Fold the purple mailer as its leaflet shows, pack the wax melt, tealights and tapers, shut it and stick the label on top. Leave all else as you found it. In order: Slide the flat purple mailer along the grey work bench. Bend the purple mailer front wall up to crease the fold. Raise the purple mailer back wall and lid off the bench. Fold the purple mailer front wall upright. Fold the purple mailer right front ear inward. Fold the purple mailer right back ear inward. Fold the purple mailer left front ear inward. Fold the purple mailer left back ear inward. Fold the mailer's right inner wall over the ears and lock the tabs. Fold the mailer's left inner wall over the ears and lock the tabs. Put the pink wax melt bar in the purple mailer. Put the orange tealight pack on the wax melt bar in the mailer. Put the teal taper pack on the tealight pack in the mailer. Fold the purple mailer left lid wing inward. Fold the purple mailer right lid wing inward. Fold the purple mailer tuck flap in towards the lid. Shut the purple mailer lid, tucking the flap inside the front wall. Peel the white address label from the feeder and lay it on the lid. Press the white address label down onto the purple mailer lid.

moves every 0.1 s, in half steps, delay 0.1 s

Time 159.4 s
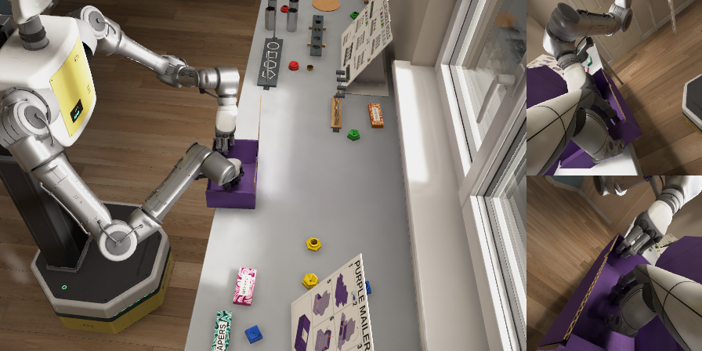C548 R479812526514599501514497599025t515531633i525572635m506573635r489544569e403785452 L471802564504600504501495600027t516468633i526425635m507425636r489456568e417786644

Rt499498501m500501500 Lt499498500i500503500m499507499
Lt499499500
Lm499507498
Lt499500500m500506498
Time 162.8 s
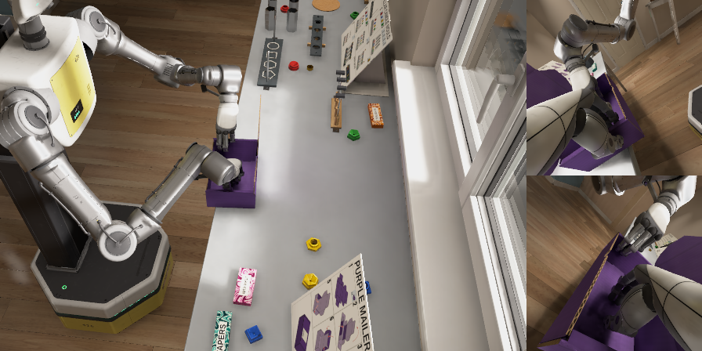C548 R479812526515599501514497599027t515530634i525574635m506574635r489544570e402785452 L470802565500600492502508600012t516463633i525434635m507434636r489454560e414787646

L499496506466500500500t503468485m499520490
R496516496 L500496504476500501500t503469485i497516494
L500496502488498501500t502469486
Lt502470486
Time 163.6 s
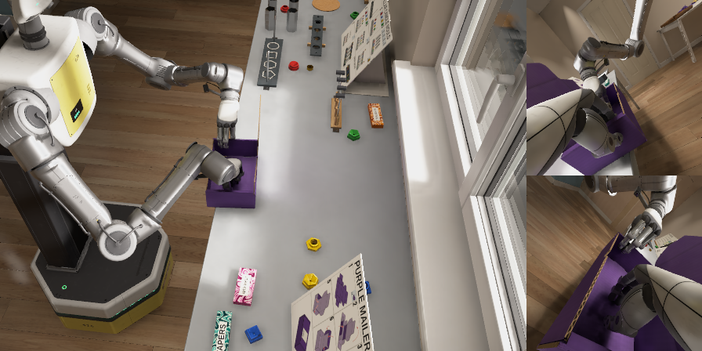C548 R479812526515599500514498599028t515530634i525573635m506574635r489544570e402785452 L470802566499595469501531595004t517459632i525438634m507439635r489454560e405792648

L500508496t499483494i499506498m499511495
L498516496t499487496i499504499m498508496
L498522496t498490497i499503499m499507496
L500526496t498493498i500502499m499507497
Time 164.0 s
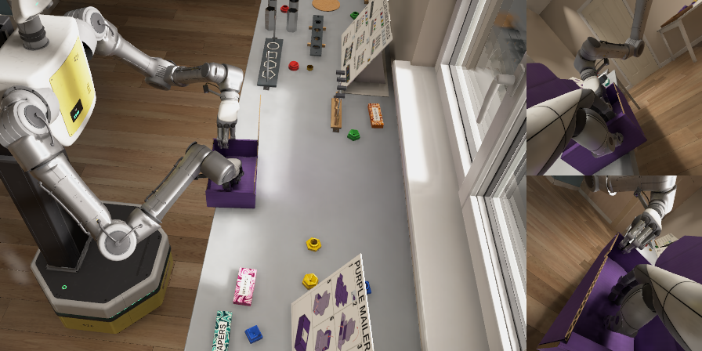C548 R479812526515599500514498599028t515530634i525573635m506574635r489544570e402785452 L470803566500595469501531595004t517458632i525438634m507438636r489454560e405792648

L500528496t500494499m500507497
L500524496t500495499i500502500m500506498
L498524496t500495499i499501500
L498526496t500496499
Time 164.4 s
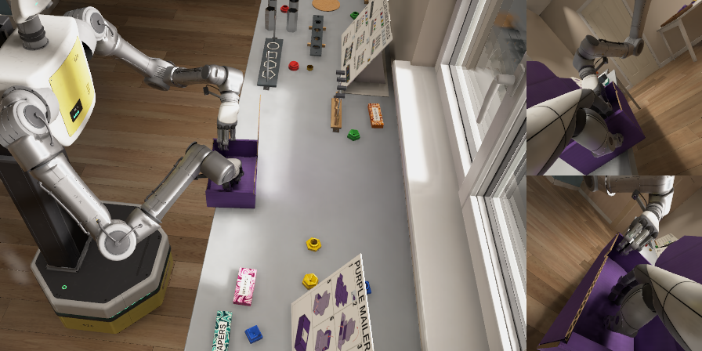C548 R479812526515599500514498599027t515530634i525573635m506574635r489544570e402785452 L471804566501595468501532595006t517460633i526437635m507438635r489454560e404793648

L498528496t500496499m500505498
L498526496502502504500t500496499i500501500
Lt500496499
Lt500496499
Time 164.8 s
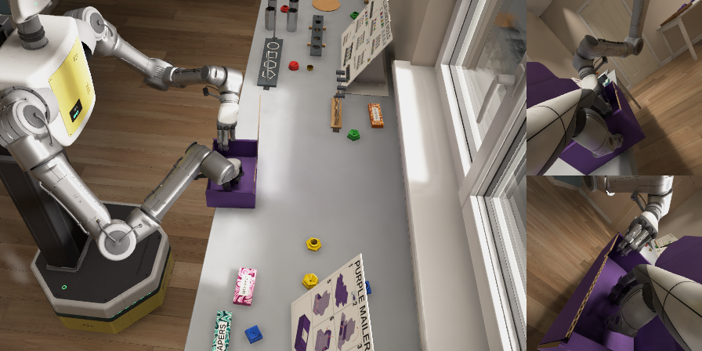C548 R479812526515599500514498599027t515530634i525573635m506574635r489544570e403785452 L471805566502595468502532595006t517461633i525437635m507438635r489454560e404793648

Lt500496499
Lt500496499r500500501
R498508496 L498522498t500496499
R502498496 L498514498t500496499
R513490494499502492500 L498508498e501504492
R531486491499502476500t500499500 L498500498
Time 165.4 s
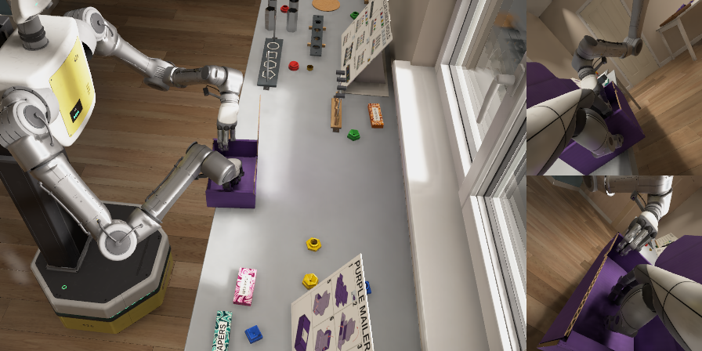C548 R480812525516599500514498599028t515529634i526573635m506574635r489544570e403785452 L471805565501595468502532595007t517461633i525437635m507438635r489454560e404793648

R539486490498500464500t500498500r500500501 L496498498
R541488487498500460500
R535490492499500470500 Lt500498500i500499500m499503499r500501501
R526494497500500486500 Lr500501502
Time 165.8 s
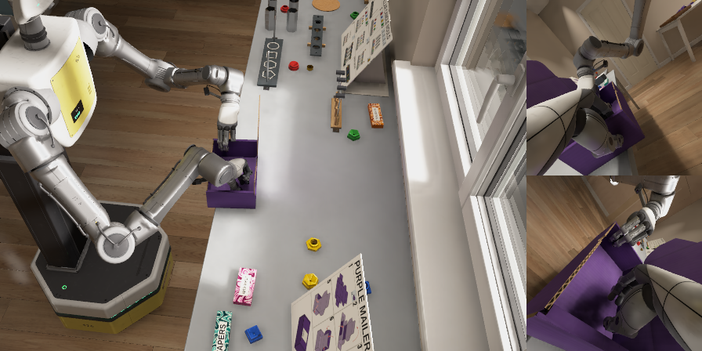C548 R489809523537593499514496599030t515528634i526573635m506574635r489544571e401786451 L471805565500595469502531595007t517461633i525437635m507438635r489454561e404793647

R524498499500502496500 L508500501r500501502
R528500497 L524500499500502500500r500501502
R540500494500504498500 L546500497500504500500
R555500490502506500500r500499501 L564500495500506500500r500500502
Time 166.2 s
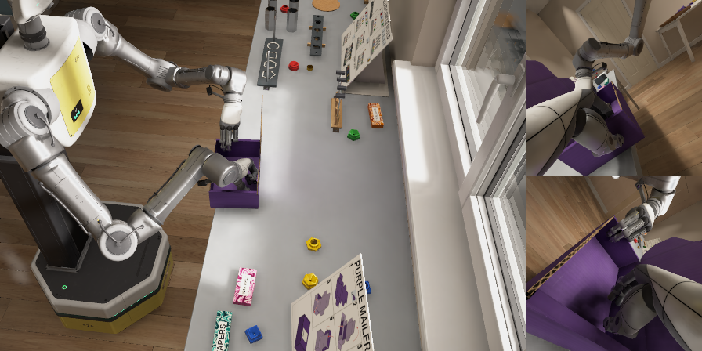C548 R496809523541591498515495599030t515527634i526573635m506574635r489544571e404784453 L476805565499595469503531595008t517461634i525436635m507438636r489455564e409791646

R563500489500508500500 L574500494500506500500
R565498489500508500500 L576500494500506500500t500497499i500501500m500504499
R555498492500506498500 L566500495500504498500t500496499r500500499
R542498493500504498500 L550500495502504498500t500496499i500502500
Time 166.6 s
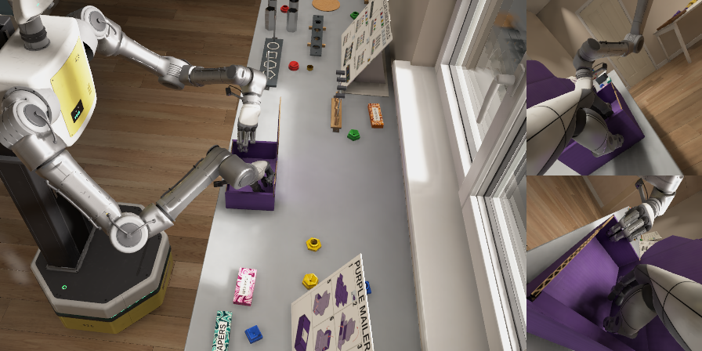C548 R508809521540592496520495598030t515527634i526573635m506574635r489543572e410781456 L489805564497595469507531595007t517461634i525436635m507438636r489455565e419786642

R510480497t500497500i500504500m500503500 L530500497t500498500i500501500m500502499
R470452501t499493500i500507500m500507500e493502493 Lt500501500i500499500m500500499r500500501
R454426503500502500500t499491500i500510500m500510500 L500496500m500499500
R460408502t498490500i500511500m500511500 L496490496t500501500i500498500m500499500
